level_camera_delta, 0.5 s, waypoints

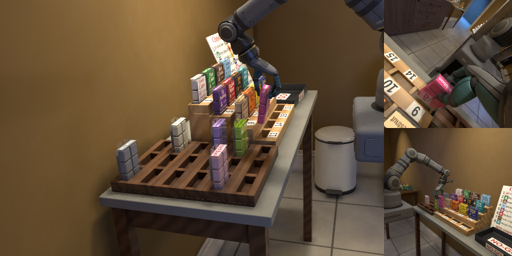R 190 307 1165, -9 99 13, 95 12 -30, 20, tips 13 23 104, 18 56 105, 3 56 105. Base. Camera 1259, -3 32 95, 100 10 0

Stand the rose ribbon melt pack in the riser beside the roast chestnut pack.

R501525500500506500485t501511497i500493498m500496499 B500500500
